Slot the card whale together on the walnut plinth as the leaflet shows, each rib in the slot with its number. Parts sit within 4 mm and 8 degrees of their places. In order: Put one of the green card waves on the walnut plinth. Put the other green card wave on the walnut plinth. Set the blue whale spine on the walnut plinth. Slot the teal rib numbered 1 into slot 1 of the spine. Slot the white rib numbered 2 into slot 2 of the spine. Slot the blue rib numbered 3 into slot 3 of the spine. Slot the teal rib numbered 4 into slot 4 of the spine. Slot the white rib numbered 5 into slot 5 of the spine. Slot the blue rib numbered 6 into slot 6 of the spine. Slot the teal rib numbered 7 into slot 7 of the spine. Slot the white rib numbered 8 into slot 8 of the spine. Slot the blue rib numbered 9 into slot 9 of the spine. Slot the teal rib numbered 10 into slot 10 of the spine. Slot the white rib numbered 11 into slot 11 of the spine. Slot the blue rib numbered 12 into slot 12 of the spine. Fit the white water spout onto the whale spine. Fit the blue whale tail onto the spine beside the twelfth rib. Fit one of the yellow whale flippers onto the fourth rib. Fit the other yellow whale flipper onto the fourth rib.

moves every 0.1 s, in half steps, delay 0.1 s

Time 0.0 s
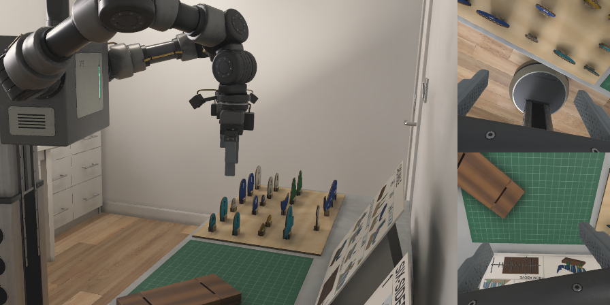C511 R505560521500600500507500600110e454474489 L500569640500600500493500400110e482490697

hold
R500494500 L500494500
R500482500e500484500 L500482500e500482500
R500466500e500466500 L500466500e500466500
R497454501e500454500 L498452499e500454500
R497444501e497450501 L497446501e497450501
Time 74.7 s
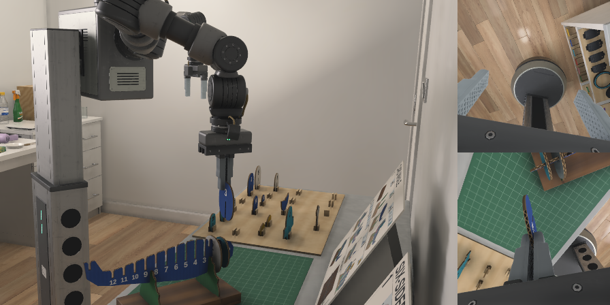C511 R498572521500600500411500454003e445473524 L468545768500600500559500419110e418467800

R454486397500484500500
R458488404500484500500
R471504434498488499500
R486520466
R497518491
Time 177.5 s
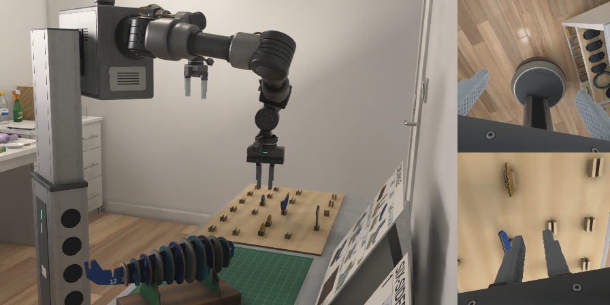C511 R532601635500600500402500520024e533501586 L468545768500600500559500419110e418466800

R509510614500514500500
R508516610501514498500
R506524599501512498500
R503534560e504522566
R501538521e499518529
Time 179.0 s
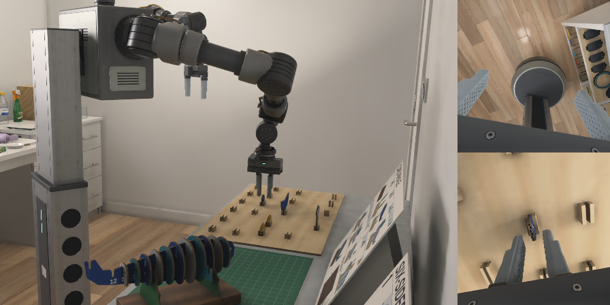C511 R534619663500600500405500531024e535514614 L468545768500600500559500419110e418466800

hold
R500500500500502500476
hold
hold
hold
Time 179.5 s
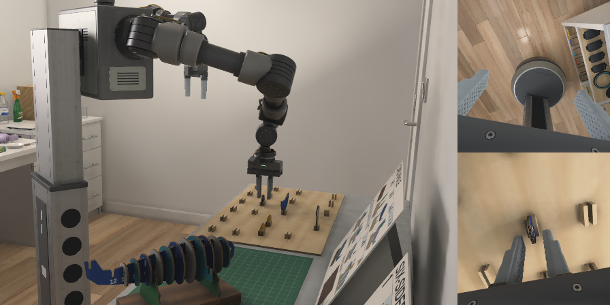C511 R534619664500600500405500532024e535514614 L468545768500600500559500419110e418466800

hold
hold
hold
hold
hold
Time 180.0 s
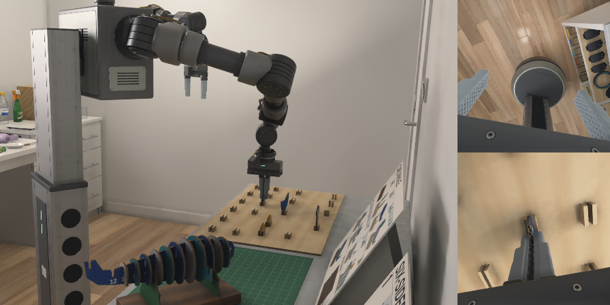C511 R534619664500600500405500532003e535514614 L468545768500600500559500419110e418466800

hold
R500482500
R499462497
R498440487500498500500
R497430465500496500500
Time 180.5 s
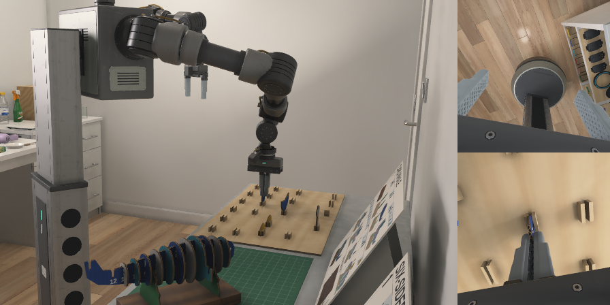C511 R534614663500600500405500532003e536510611 L468545768500600500559500419110e418466800

R494440435500492500500e500454429
R493462407499488502500e492460409
R492480390499488502500
R491488387499488502500
R488490389500486500500
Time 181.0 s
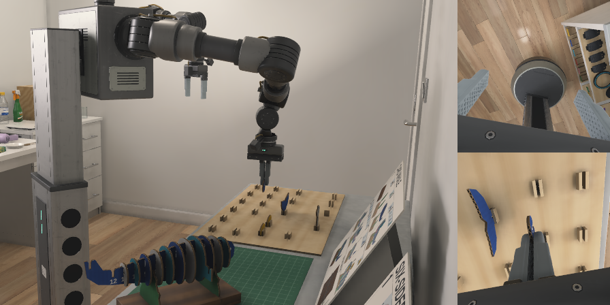C511 R532602642500600500403500523003e533501587 L468545768500600500559500419110e418466800

R486488390500486500500
R483488391500488500500
R481488391500488500500
R479490392500486500500
R474490393500486500500
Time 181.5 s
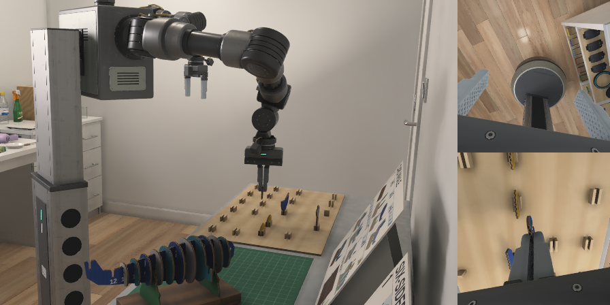C511 R528599613500600501401500511003e518497559 L468545768500600500559500419110e418466800

R472490394498488499500
R469488395498488499500
R465488394499486502500
R461488395499486502500e402480428
R460488398500486500500e399484435
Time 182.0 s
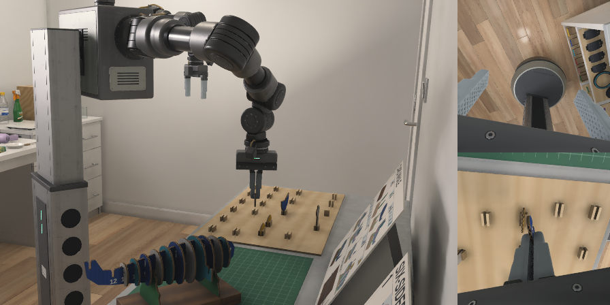C511 R520596585500600500400500499003e495491538 L468545768500600500559500419110e418466800

R457488400500486500500e396484445
R453488398500486500500e398482452
R453488400498488499500
R448488401498488499500
R445488404500486500500
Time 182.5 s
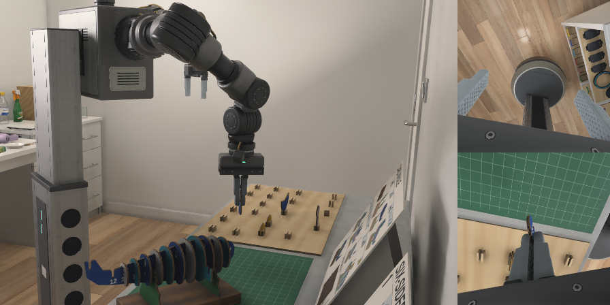C511 R508593558500600500401500486003e468486526 L468545768500600500559500419110e418466800

R443488405500486500500e407476482
R440490407500486500500e411476488
R436490405500486500500e416476493
R438488408498486499500e425476498
R435488409498488499500e428476502
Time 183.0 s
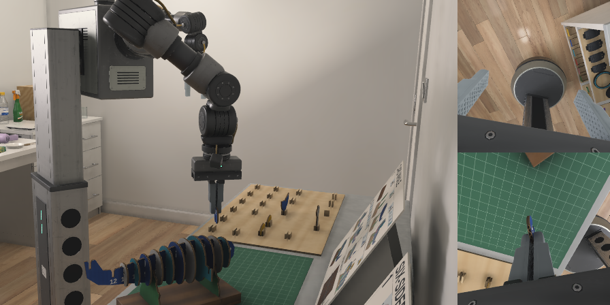C511 R492590533500600500404500474003e445479523 L468545768500600500559500419110e418466800

R434488413500488500500
R434488413500486500500
R434488411500486500500
R434490411500486500500
R434490411498488499500e469494505
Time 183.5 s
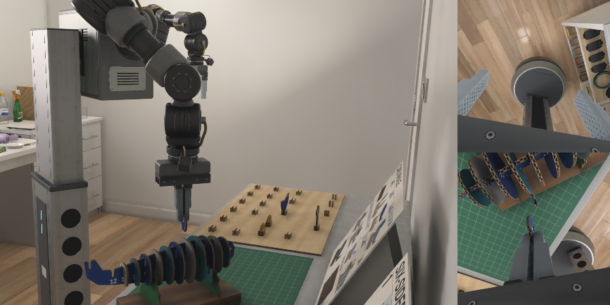C511 R475587509500600500407500462003e433473525 L468545768500600500559500419110e418466800

R434488411498488499500e473496504
R433488411500486500500e487498502
R433488411500486500500e496502501
R434490413498486499500
R437498416497488501500
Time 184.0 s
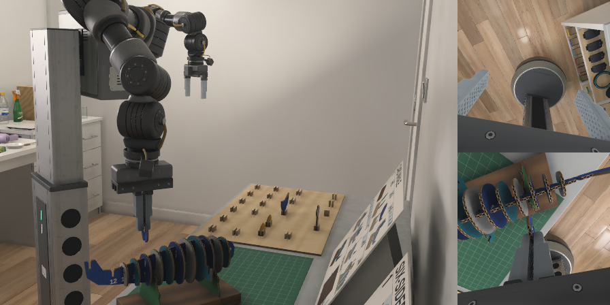C511 R458584486501600501413501451003e429474525 L468545768500600500559500419110e418467800

R446510428499490502500
R470526457500494500500
R491534482
R501524498
R501508503
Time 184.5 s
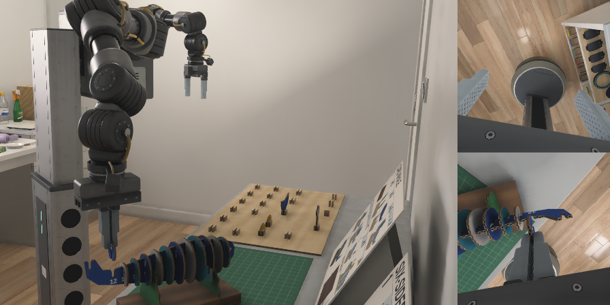C511 R449589473501600501416501446003e432482524 L468545768500600500559500419110e418467800

hold
hold
R500506500
R500514500500498500500
R500518500
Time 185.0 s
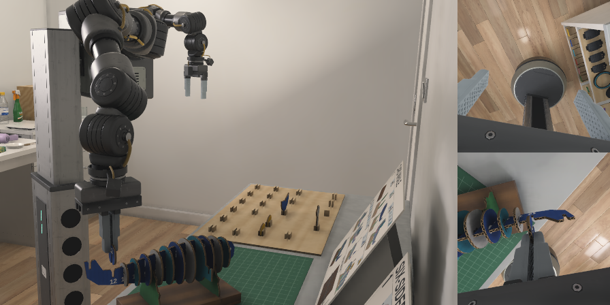C511 R448590474501600500416501446003e432483524 L468545768500600500559500419110e418467800

R500520500
R500528500
R500538500e503540497
R500534500e499540497
R500526500e501530498
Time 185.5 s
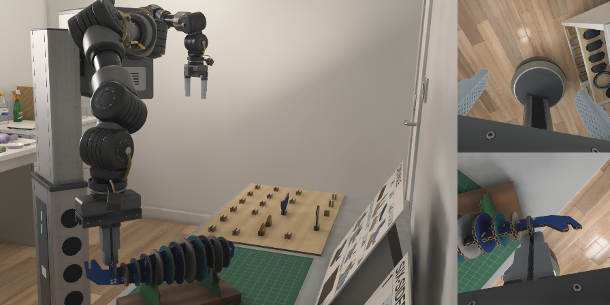C511 R449598473501600500416501445003e433491524 L468545768500600500559500419110e418466800

R500514500e501514503
Re499506502
hold
hold
hold
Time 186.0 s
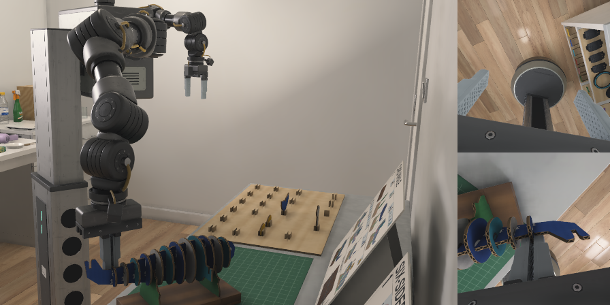C511 R448600473500600500417500445003e433493524 L468545768500600500559500419110e418466800

R500500500500500500510
hold
hold
hold
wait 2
R500482500
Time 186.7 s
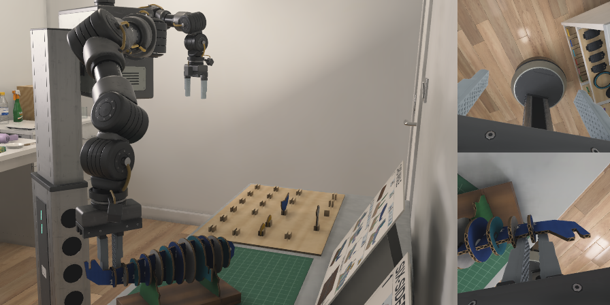C511 R448600473500600500417500445013e433493524 L468545768500600500559500419110e418466800

R502464501
R506442508500502500500
R515430520500504500500
R536444543500508500500
R560470566502512501511
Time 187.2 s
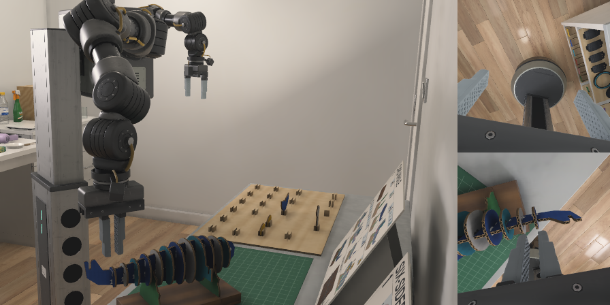C511 R451588476500600499415500447013e430479525 L468545768500600500559500419110e418466800

R573492579502516501500
R578502582500516500500
R576506582500516500500
R576506582503516499500
R576506584503516499500e525514495
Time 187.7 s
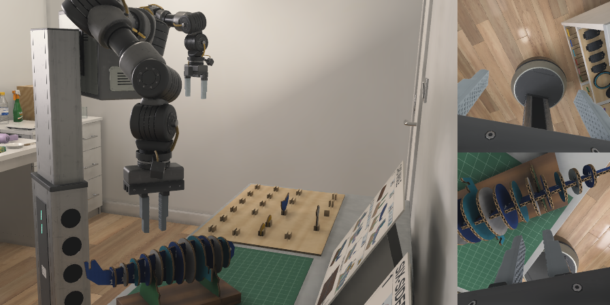C511 R470587497500600499409500459024e432477525 L468545768500600500559500419110e418466800

R576506584500516500500e529518495
R576506582500516500500e540522494
R576508582500516500500
R576508582502516501500
R576506582502516501500
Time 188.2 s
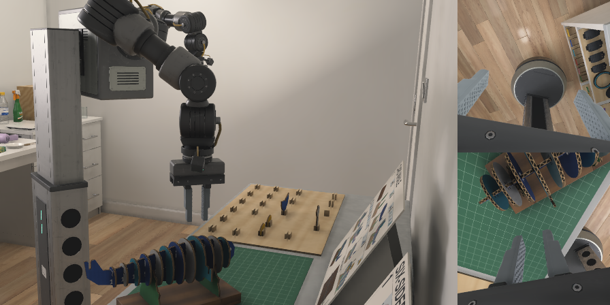C511 R490588519500600499404500473024e444482523 L468545768500600500559500419110e418466800

R576504582500516500500e569526502
R574506581500516500500
R576506584500516500500
R574506581500516500500
R574506581500516500500
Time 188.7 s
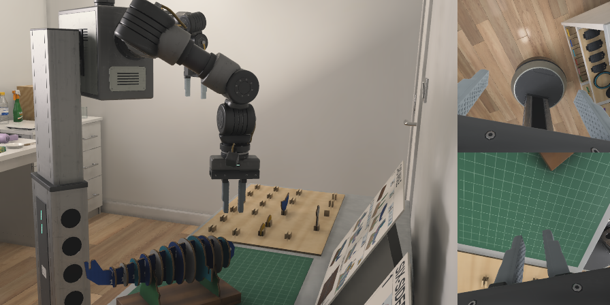C511 R510590540500600500401500488024e465487525 L468545768500600500559500419110e418466800

R576506582501516498500e591522524
R574506581500516500500e591522532
R574504581500516500500e593518539
R574504581500516500500
R576506584500516500500
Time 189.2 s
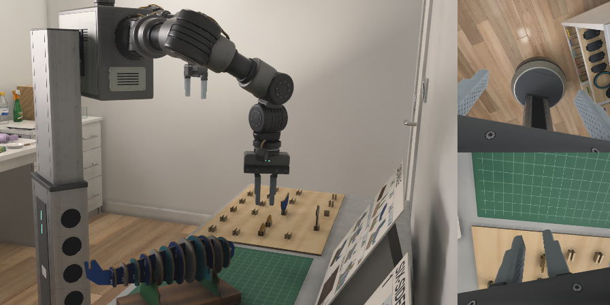C511 R530591562500600500400500503024e489492534 L468545768500600500559500419110e418466800

R576506584500516500500
R576506584501516498500
R574506581501516498500
R576504582500516500500
R576504582500516500500
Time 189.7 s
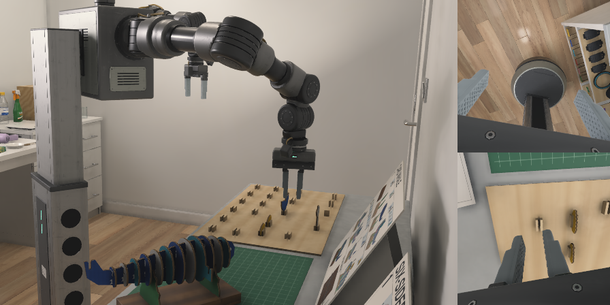C511 R550593584500600500402500518024e512494552 L468545768500600500559500419110e418466800

R574506581500516500500e569506584
R569514577500516500500e561508585
R562522567501514498500e552512580
R538532540e533518555
R513536513e516516528
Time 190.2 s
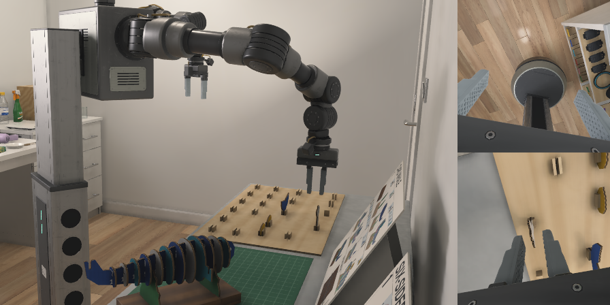C511 R568597603500600500405500531024e527497573 L468545768500600500559500419110e418466800

R499524497
hold
R498500499
hold
hold
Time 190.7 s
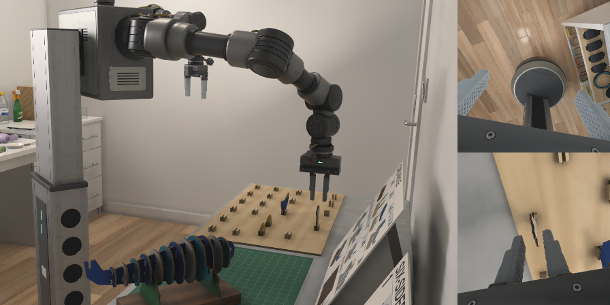C511 R569601604500600500405500531024e527498574 L468545768500600500559500419110e418466800

hold
R500516500
R500532500
R500540500
R500538500
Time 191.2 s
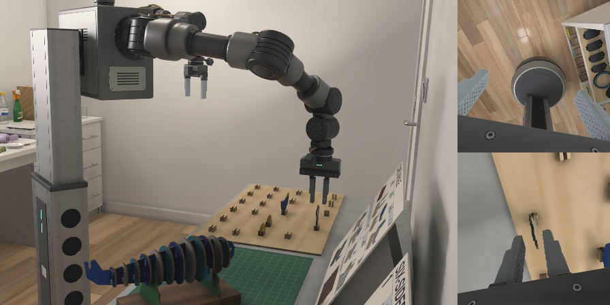C511 R569606604500600500405500531024e528501576 L468545768500600500559500419110e418466800

R499524502
hold
R498500499
R498498499500500500476
hold
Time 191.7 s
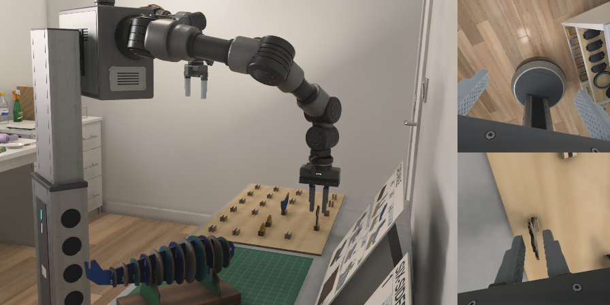C511 R569610604500600500405500531024e528503577 L468545768500600500559500419110e418466800

hold
hold
hold
hold
R500484500
R499464497
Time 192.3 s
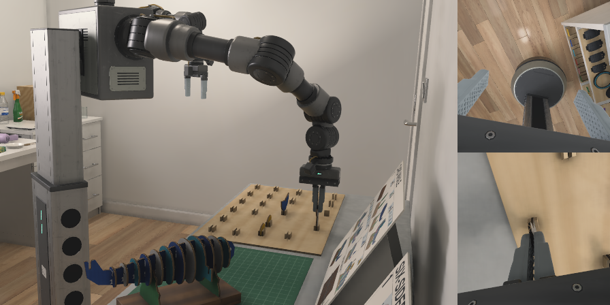C511 R569610604500600500405500531004e528502576 L468545768500600500559500419110e418466800

R493440489500498500500
R482426477500494500500
R465434453500488500500
R448454428499482502500
R439470415499480502500
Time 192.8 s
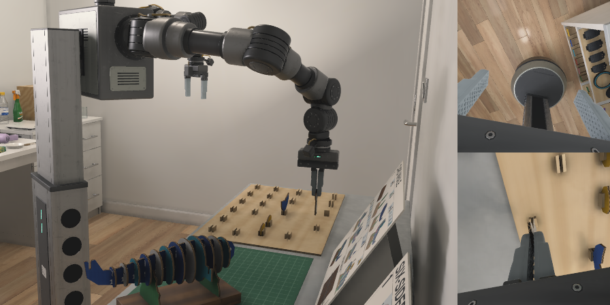C511 R564594597501600500403501525004e520494562 L468545768500600500559500419110e418466800

R438478412500480500500
R438482412500478500500
R436482412499478502500
R436480412499478502500
R436480412500480500500e415500438
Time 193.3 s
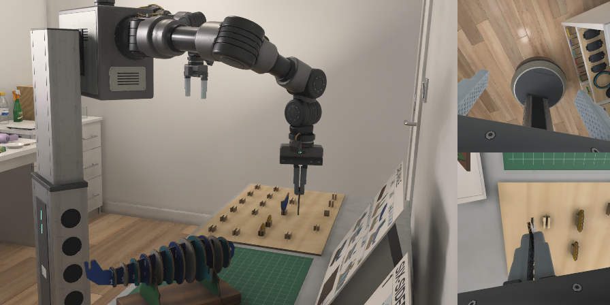C511 R547589574500600500400500505004e500492542 L468545768500600500559500419110e418466800

R436480412500480500500e409504443
R436480412500478500500
R438480412500478500500e415484457
R436482412499480502500e421476466
R438480414500480500500e423466473 Le500500500
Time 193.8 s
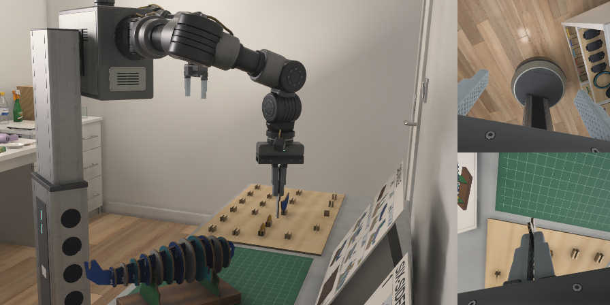C511 R531583550500600500401500486004e477490529 L468545768500600500559500419110e418466800

R438480414500478500500e427462478
R436478412500478500500
R438480412500478500500
R439480411500478500500
R438480412498480499500
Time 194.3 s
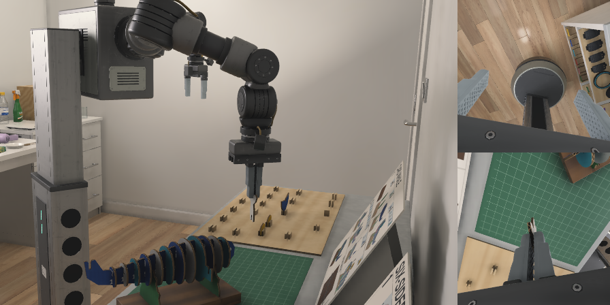C511 R514578527500600500406500466004e459480525 L468545768500600500559500419110e418466800

R436480412498480499500e442478496
R436480412500478500500e450478498
R438480414500478500500e462480500
R444484421498482499500
R462504448498488499500
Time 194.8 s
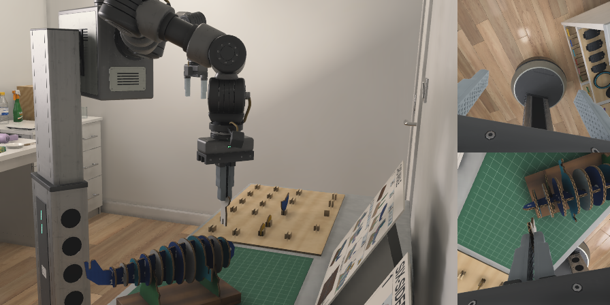C511 R498573504500600500414500449004e446475524 L468545768500600500559500419110e418466800

R483520475
R496518492499498502500
R501508498
hold
hold
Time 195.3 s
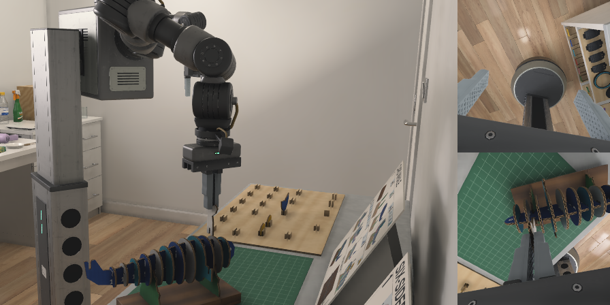C511 R494576499500600500416500446004e447476524 L468545768500600500559500419110e418466800

hold
hold
R500506500
R500514500
R498518499
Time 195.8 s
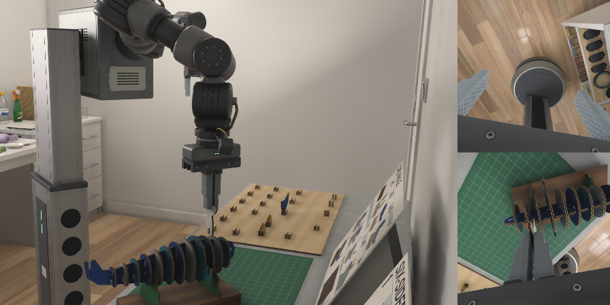C511 R494576499500600500416500446004e447477524 L468545768500600500559500419110e418466800

R498522499
R498528499
R500534500
R498530499
R496520499
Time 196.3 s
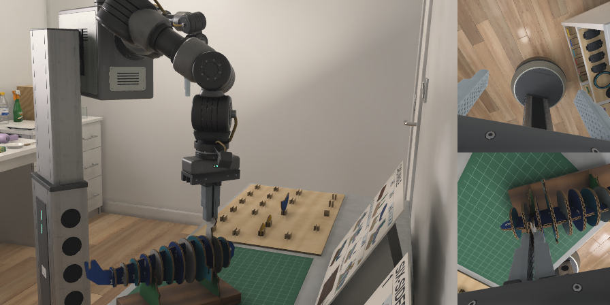C511 R494584498500600500416500446004e448481523 L468545768500600500559500419110e418466800

hold
hold
hold
hold
R500500500500500500516
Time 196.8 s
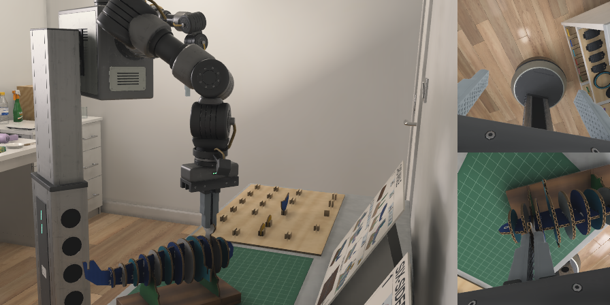C511 R493585498500600500416500446004e448482523 L468545768500600500559500419110e418466800

hold
hold
hold
hold
hold
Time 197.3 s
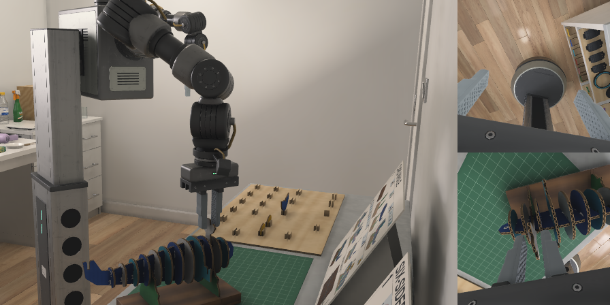C511 R493585498500600500416500446020e448482523 L468545768500600500559500419110e418466800

hold
R500482500
R499462502
R503440509500502500500e484468503
R508430526500504500504
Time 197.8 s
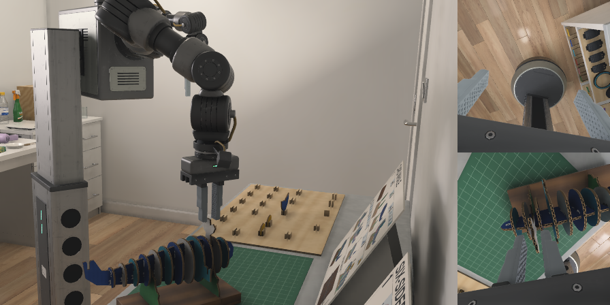C511 R494578499500600500416500446020e446477524 L468545768500600500559500419110e418467800

R521452557500510500500
R534482589502516501500
R544506605502518501500
R545516607500520500500
R543520607500520500500e539532498
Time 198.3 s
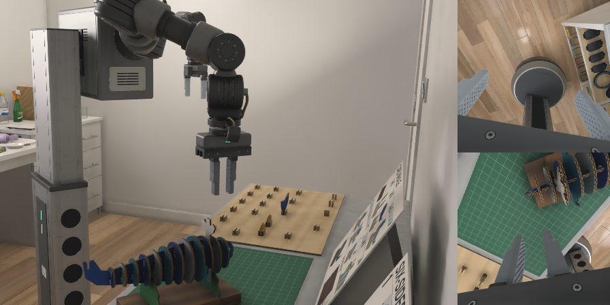C511 R502574521500600499409500458024e448476524 L468545768500600500559500419110e418467800

R540520608502520501500
R541520606503518499500
R541520606500518500500
R542520609500518500500
R543520607500520500500e584530519
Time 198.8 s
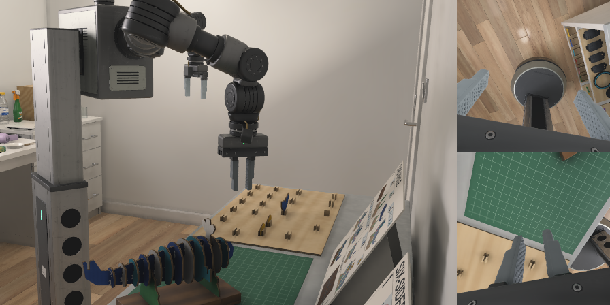C511 R513579549500600499403500474024e465483525 L468545768500600500559500419110e418466800

R542520609502520501500
R541518606502518501500
R539518605500518500500
R541520606500520500500
R541518606500520500500
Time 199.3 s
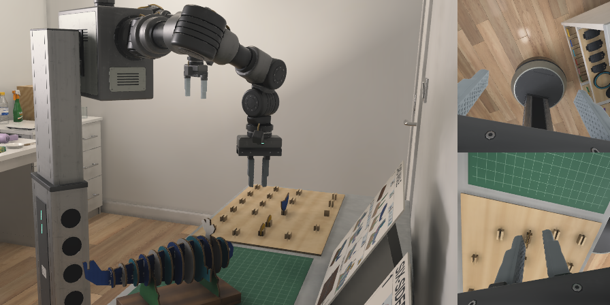C511 R524584577500600500400500492024e490489535 L468545768500600500559500419110e418467800

R541518606500518500500
R541518606500518500500
R541520606501520498500
R541520606501520498500e583514582
R541518606502518501500e578512591
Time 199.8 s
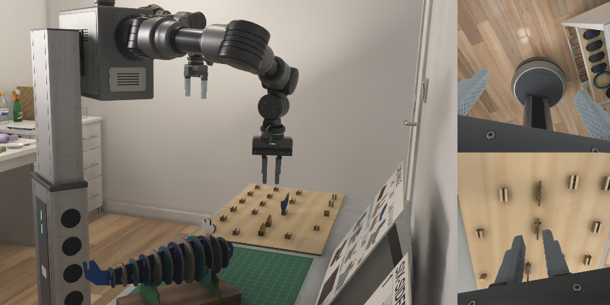C511 R535590605500600500400500509024e515495555 L468545768500600500559500419110e418466800

R543516607500518500500e570518595
R541520606500518500500e561524596
R540520608501520498500e556518600
R540522604501518498500e547522602
R533536586500514500500e534526589
